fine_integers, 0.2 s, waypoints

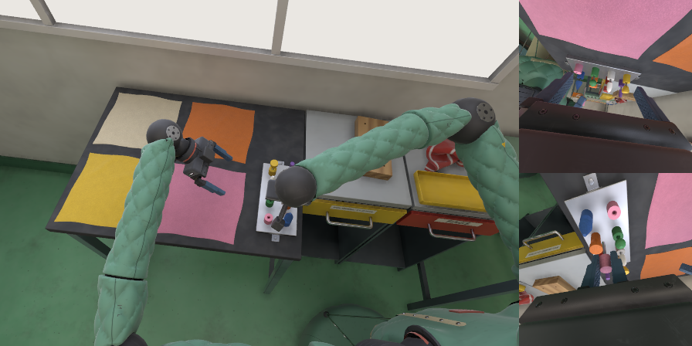R 525 359 978, 33 -11 -94, 32 95 0, 19. L 631 517 963, -22 -67 -70, 95 -31 0, 110. Base. Camera 196 549 1709, 49 -16 -86, -19 -98 7
52483,35882,97812,4467,27551,-759,1898,63110,51677,96303,20601,14957,-8599,11000,0,0,0

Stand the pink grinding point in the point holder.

50540,39632,95712,4321,27653,-809,1458,63144,51618,96311,20620,15084,-8494,11000,-1,1,2
